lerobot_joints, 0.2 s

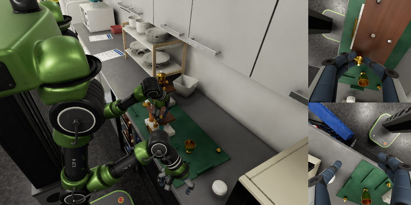R joints 16 -21 146 -22 -90 -151, 321 -334 1145, 0 0 -100, -61 79 0, 86, tips 0 -52 145, 12 51 146, -12 52 146. L joints -35 8 122 -29 -99 -144, 459 19 1168, 0 -1 -100, 97 23 0, 15, tips 0 16 145, 12 -16 146, -12 -15 147. Torso joints 827. Base. Camera 82 -623 1856, 36 70 -62, 89 -46 -1
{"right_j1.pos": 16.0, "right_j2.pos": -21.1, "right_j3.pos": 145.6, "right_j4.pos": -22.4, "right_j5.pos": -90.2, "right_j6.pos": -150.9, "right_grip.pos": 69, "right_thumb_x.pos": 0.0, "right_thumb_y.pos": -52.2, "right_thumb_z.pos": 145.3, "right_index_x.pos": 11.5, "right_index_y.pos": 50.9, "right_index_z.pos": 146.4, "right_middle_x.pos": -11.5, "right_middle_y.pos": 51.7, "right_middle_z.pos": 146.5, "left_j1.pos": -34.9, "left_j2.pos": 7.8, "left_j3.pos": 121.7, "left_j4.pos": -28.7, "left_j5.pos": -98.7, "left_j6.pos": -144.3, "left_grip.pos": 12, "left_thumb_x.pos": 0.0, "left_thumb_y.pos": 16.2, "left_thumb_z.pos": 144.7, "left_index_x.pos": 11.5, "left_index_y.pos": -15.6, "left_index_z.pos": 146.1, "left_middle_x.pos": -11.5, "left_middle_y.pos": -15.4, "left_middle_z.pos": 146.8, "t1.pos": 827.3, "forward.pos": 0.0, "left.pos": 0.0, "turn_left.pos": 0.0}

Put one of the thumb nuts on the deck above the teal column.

{"right_j1.pos": 9.8, "right_j2.pos": -12.8, "right_j3.pos": 139.3, "right_j4.pos": -24.2, "right_j5.pos": -93.1, "right_j6.pos": -149.4, "right_grip.pos": 51, "right_thumb_x.pos": 0.0, "right_thumb_y.pos": -40.1, "right_thumb_z.pos": 145.3, "right_index_x.pos": 11.5, "right_index_y.pos": 37.8, "right_index_z.pos": 146.4, "right_middle_x.pos": -11.5, "right_middle_y.pos": 39.6, "right_middle_z.pos": 146.5, "left_j1.pos": -34.8, "left_j2.pos": 7.2, "left_j3.pos": 121.2, "left_j4.pos": -28.5, "left_j5.pos": -97.7, "left_j6.pos": -143.7, "left_grip.pos": 0, "left_thumb_x.pos": 0.0, "left_thumb_y.pos": 6.9, "left_thumb_z.pos": 141.8, "left_index_x.pos": 11.5, "left_index_y.pos": -8.0, "left_index_z.pos": 143.4, "left_middle_x.pos": -11.5, "left_middle_y.pos": -7.2, "left_middle_z.pos": 144.3, "t1.pos": 827.3, "forward.pos": 0.0, "left.pos": 0.1, "turn_left.pos": 0.0}
